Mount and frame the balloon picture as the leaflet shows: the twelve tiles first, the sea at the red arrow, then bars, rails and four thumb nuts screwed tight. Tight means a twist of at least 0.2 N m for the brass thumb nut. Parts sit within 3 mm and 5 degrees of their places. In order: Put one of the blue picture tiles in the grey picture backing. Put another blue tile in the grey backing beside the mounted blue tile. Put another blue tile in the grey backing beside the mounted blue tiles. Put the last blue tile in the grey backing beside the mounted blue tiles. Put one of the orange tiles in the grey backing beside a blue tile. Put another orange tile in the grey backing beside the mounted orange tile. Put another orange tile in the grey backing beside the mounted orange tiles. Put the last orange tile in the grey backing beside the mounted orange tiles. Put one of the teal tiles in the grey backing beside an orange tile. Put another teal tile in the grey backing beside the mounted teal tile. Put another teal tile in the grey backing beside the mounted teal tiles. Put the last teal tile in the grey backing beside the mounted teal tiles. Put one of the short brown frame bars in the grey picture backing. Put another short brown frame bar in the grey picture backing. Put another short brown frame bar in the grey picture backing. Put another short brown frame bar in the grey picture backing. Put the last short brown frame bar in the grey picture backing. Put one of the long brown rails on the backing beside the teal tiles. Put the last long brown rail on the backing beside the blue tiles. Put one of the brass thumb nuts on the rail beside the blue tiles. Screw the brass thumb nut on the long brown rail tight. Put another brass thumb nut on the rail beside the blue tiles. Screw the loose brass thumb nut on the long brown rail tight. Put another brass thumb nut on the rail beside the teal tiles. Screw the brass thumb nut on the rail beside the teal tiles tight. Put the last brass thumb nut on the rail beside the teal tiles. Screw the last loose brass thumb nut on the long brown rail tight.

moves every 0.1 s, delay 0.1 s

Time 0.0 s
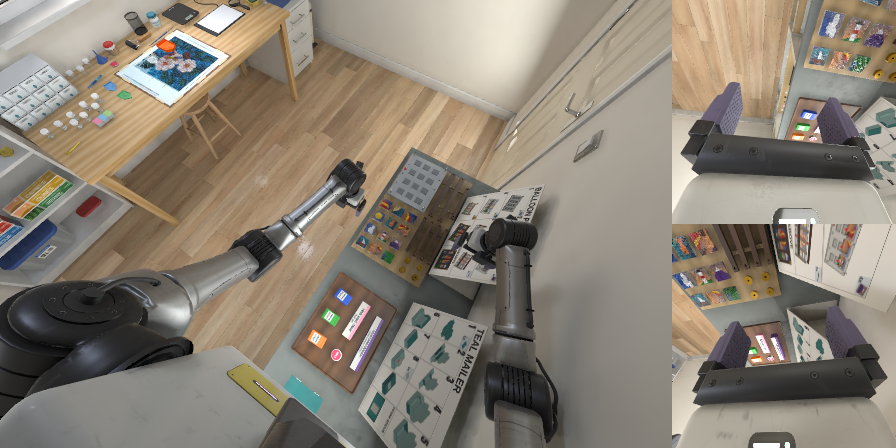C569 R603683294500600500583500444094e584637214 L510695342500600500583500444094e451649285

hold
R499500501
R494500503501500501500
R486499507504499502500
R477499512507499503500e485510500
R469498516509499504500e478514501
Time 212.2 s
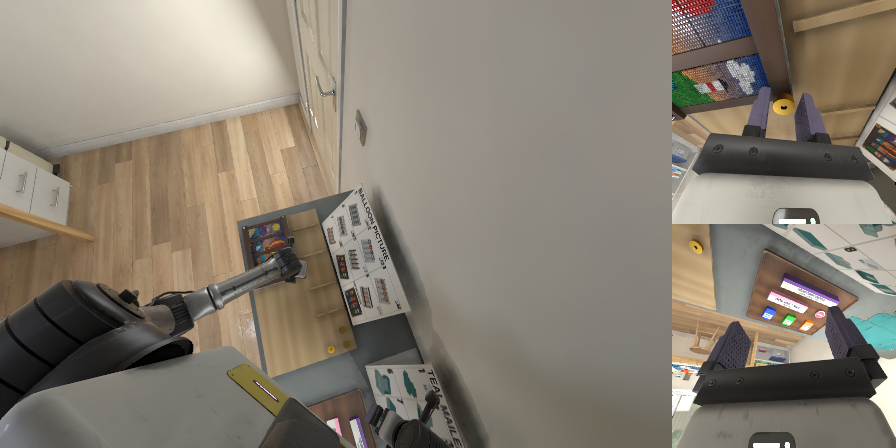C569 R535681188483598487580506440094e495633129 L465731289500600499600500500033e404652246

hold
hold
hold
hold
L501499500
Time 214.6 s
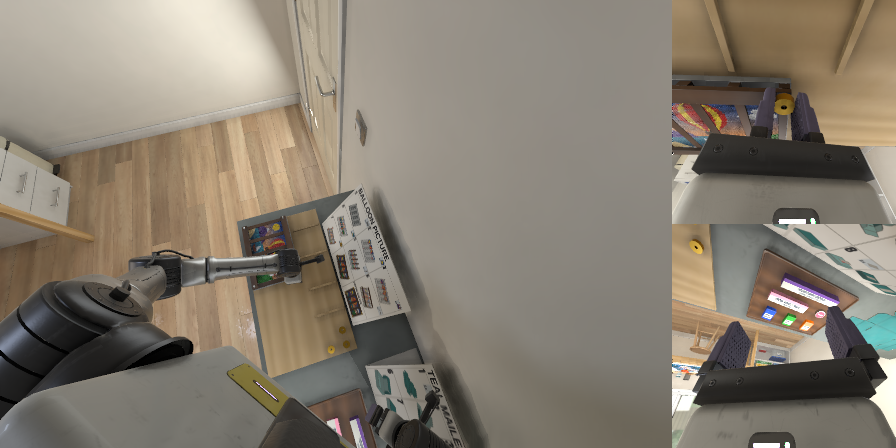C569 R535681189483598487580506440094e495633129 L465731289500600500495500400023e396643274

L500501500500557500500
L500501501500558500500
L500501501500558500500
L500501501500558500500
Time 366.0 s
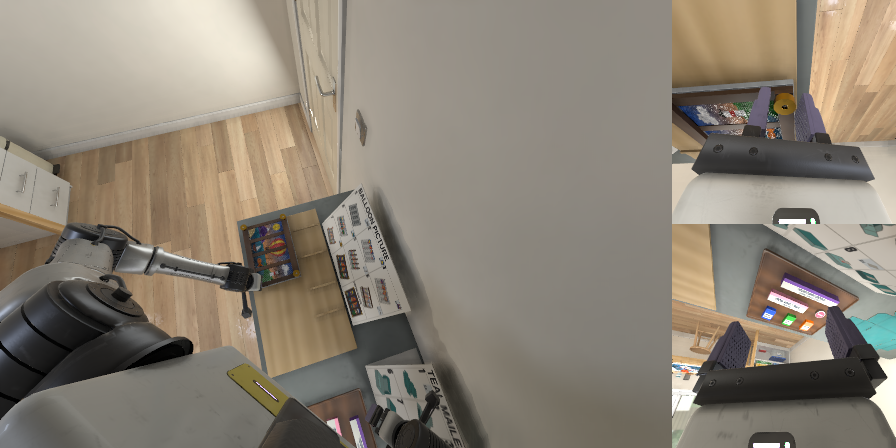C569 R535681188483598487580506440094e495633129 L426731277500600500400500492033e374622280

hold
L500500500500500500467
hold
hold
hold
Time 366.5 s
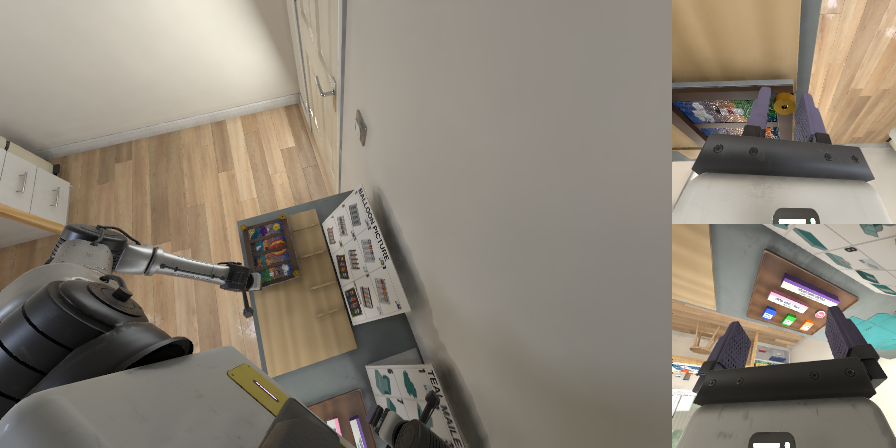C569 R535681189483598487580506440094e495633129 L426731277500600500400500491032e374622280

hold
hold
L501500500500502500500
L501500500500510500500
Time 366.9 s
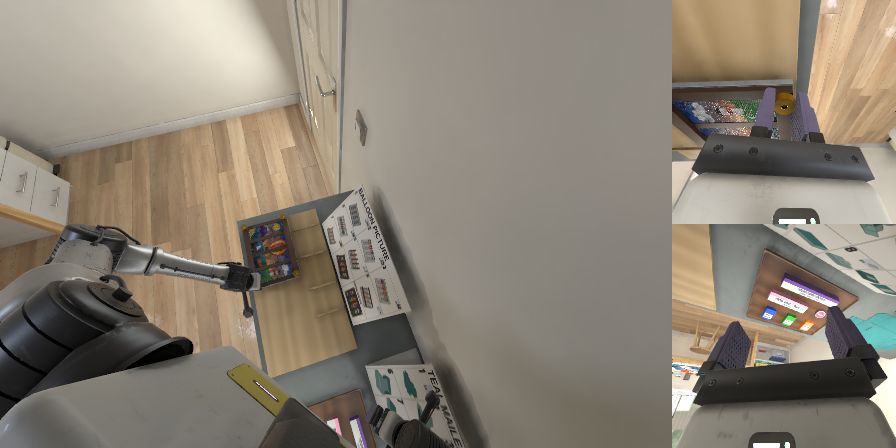C569 R535681189483598487580506440094e495633129 L426731277500600500400500491023e374622280

L501500500500519500500
L501500500500525500500
L501500500500524500500
L500500500500516500500
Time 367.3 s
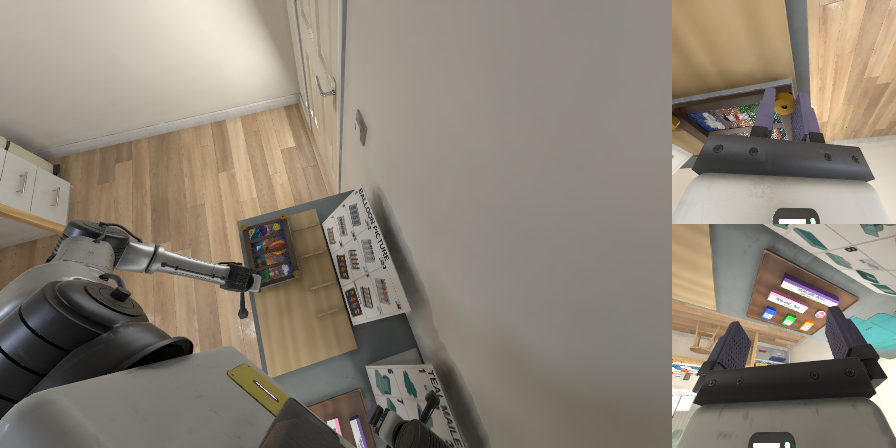C569 R535681188483598487580506440094e495633129 L426731277500600500401500516023e375621283

hold
L500500500500503500500
hold
hold
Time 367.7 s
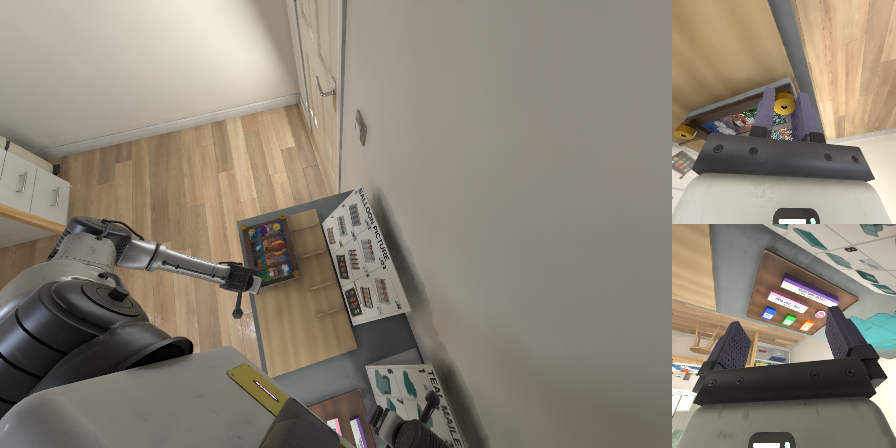C569 R535681188483598487580506440094e495633129 L426731277500600500403500525024e375621284

L500500500500501500523
hold
hold
hold
hold
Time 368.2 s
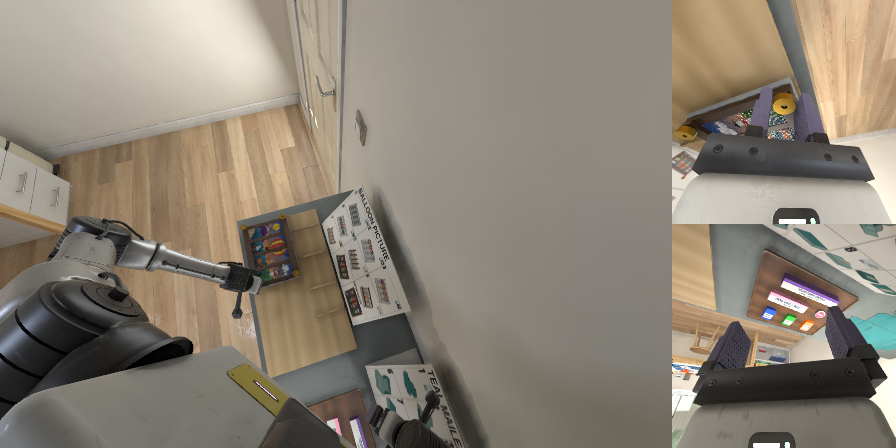C569 R535681189483598487580506440094e495633129 L426731277500600500403500526039e375621284

hold
L500498500
L500488500
L501476500
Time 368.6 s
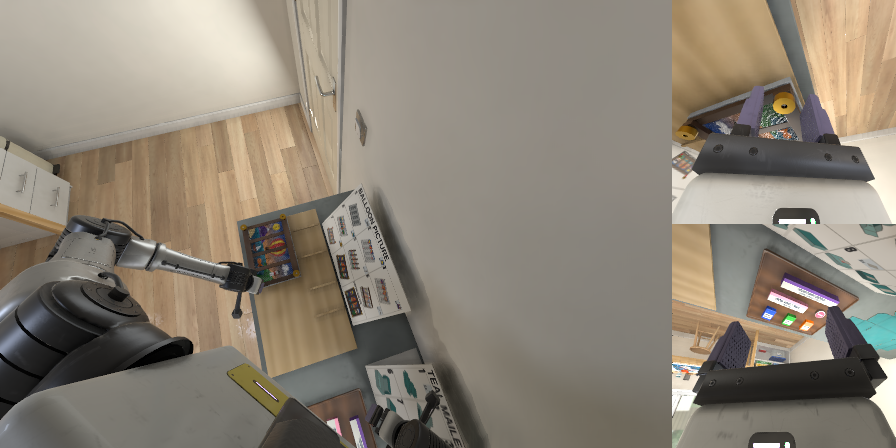C569 R535681188483598487580506440094e495633129 L427729277500600500404500526047e375620284

L503461497
L506452490
L516454477
L525463464
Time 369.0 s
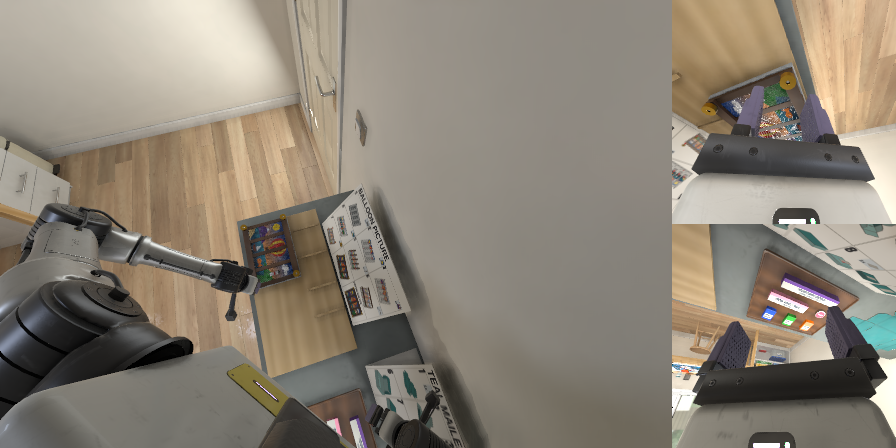C569 R535681189483598487580506440094e495633129 L429712273500600500404500526047e370612287

L533472455
L534478453
L530483457
L526486463
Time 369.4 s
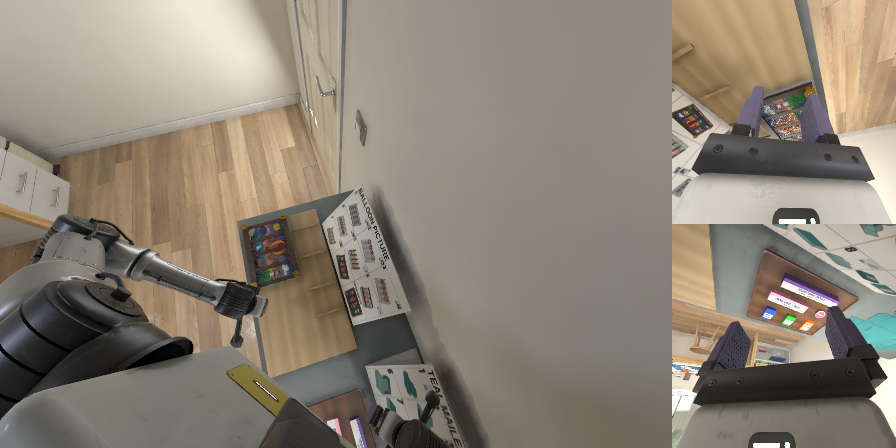C569 R535681188483598487580506440094e495633129 L443702255500600500404500526047e373621281

L519489473
L514493482
L507497491
hold
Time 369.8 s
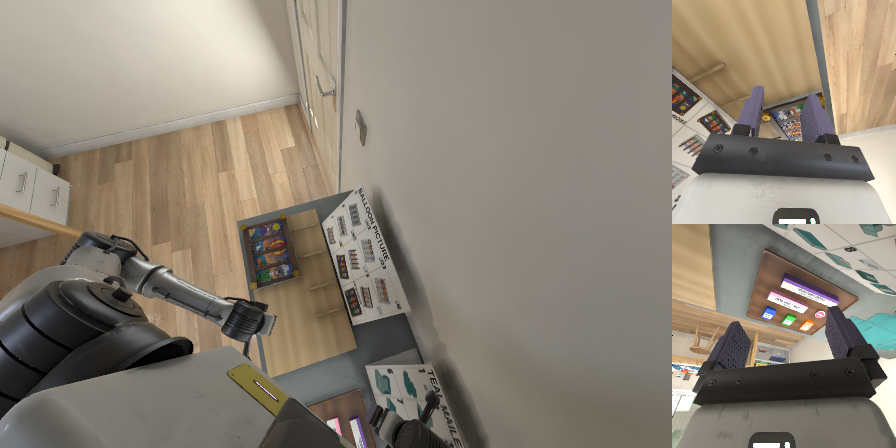C569 R535681188483598487580506440094e495633129 L449699247500600500404500526047e377627276

hold
hold
hold
hold
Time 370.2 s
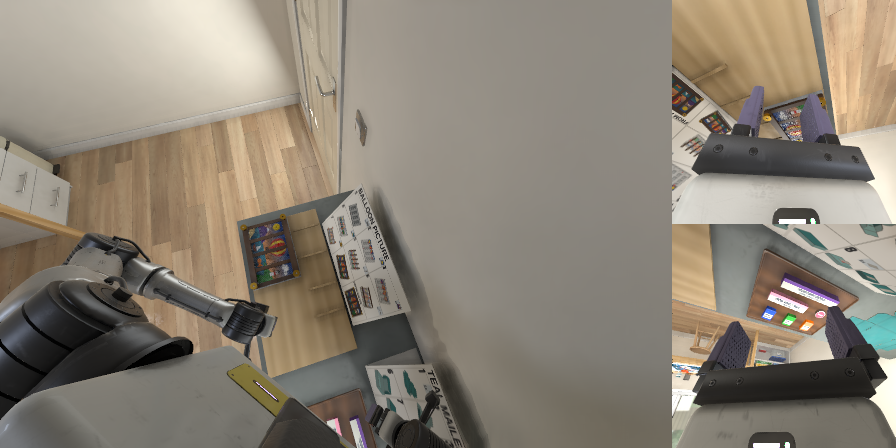C569 R535681188483598487580506440094e495633129 L449699247500600500404500526047e377627276

hold
hold
hold
hold
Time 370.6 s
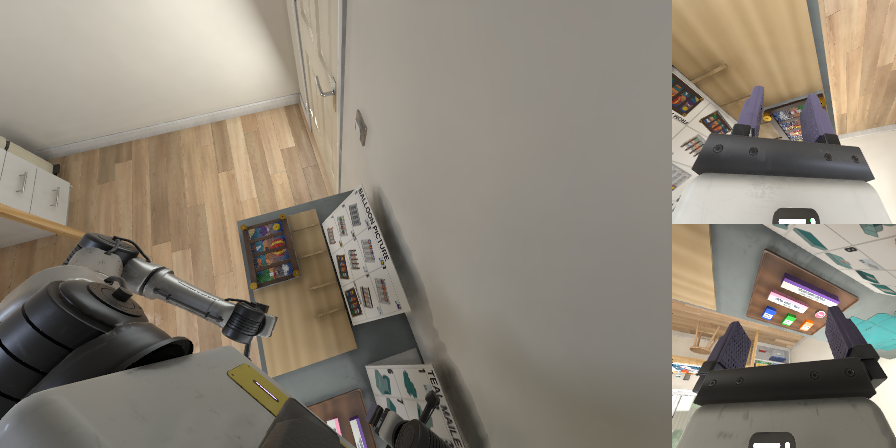C569 R535681189483598487580506440094e495633129 L449699247500600500404500526047e377627276

done
